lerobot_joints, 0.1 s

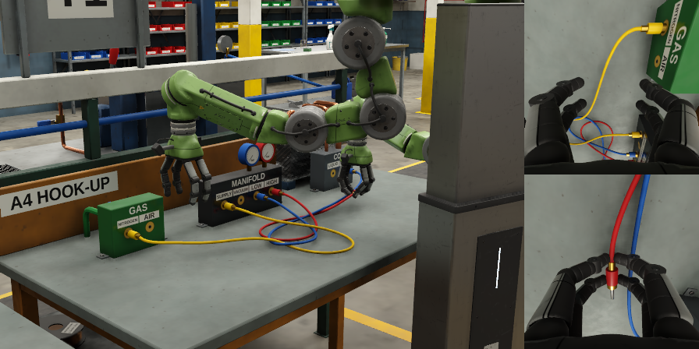R joints -14 -5 33 82 125 142 110, 466 -98 44, 1 0 -100, 87 49 0, 2, tips 18 -8 145, 18 10 145, -18 14 145, -18 -14 145. L joints 49 -20 85 47 120 147 -94, 346 507 156, 0 0 -100, 97 26 0, 79, tips 18 48 147, 18 -47 147, -18 -48 147, -18 48 147. Torso joints 737. Base. Camera -1124 1128 609, 84 -48 -25, -49 -87 0
{"right_j1.pos": -14.4, "right_j2.pos": -4.9, "right_j3.pos": 33.2, "right_j4.pos": 82.0, "right_j5.pos": 124.5, "right_j6.pos": 141.9, "right_j7.pos": 109.8, "right_grip.pos": 2, "right_thumb_x.pos": 18.3, "right_thumb_y.pos": -8.3, "right_thumb_z.pos": 144.9, "right_index_x.pos": 18.4, "right_index_y.pos": 10.0, "right_index_z.pos": 145.3, "right_middle_x.pos": -18.4, "right_middle_y.pos": 13.9, "right_middle_z.pos": 145.3, "right_ring_x.pos": -18.4, "right_ring_y.pos": -13.5, "right_ring_z.pos": 144.7, "left_j1.pos": 49.5, "left_j2.pos": -19.8, "left_j3.pos": 85.1, "left_j4.pos": 46.8, "left_j5.pos": 120.5, "left_j6.pos": 147.2, "left_j7.pos": -93.9, "left_grip.pos": 63, "left_thumb_x.pos": 18.4, "left_thumb_y.pos": 47.6, "left_thumb_z.pos": 146.6, "left_index_x.pos": 18.4, "left_index_y.pos": -47.3, "left_index_z.pos": 146.7, "left_middle_x.pos": -18.4, "left_middle_y.pos": -47.7, "left_middle_z.pos": 146.8, "left_ring_x.pos": -18.4, "left_ring_y.pos": 47.6, "left_ring_z.pos": 146.7, "t1.pos": 736.6, "forward.pos": 0.0, "left.pos": 0.0, "turn_left.pos": 0.0}

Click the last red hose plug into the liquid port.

{"right_j1.pos": -11.5, "right_j2.pos": -5.2, "right_j3.pos": 40.3, "right_j4.pos": 77.0, "right_j5.pos": 121.7, "right_j6.pos": 145.8, "right_j7.pos": 87.1, "right_grip.pos": 0, "right_thumb_x.pos": 18.3, "right_thumb_y.pos": 26.7, "right_thumb_z.pos": 119.0, "right_index_x.pos": 18.4, "right_index_y.pos": -37.8, "right_index_z.pos": 103.0, "right_middle_x.pos": -18.4, "right_middle_y.pos": -35.5, "right_middle_z.pos": 104.9, "right_ring_x.pos": -18.4, "right_ring_y.pos": 33.3, "right_ring_z.pos": 107.2, "left_j1.pos": 49.4, "left_j2.pos": -19.8, "left_j3.pos": 85.0, "left_j4.pos": 46.8, "left_j5.pos": 120.5, "left_j6.pos": 147.2, "left_j7.pos": -93.8, "left_grip.pos": 63, "left_thumb_x.pos": 18.4, "left_thumb_y.pos": 47.8, "left_thumb_z.pos": 146.6, "left_index_x.pos": 18.4, "left_index_y.pos": -47.7, "left_index_z.pos": 146.7, "left_middle_x.pos": -18.4, "left_middle_y.pos": -48.1, "left_middle_z.pos": 146.8, "left_ring_x.pos": -18.4, "left_ring_y.pos": 47.7, "left_ring_z.pos": 146.5, "t1.pos": 736.7, "forward.pos": 0.1, "left.pos": 0.0, "turn_left.pos": 0.0}
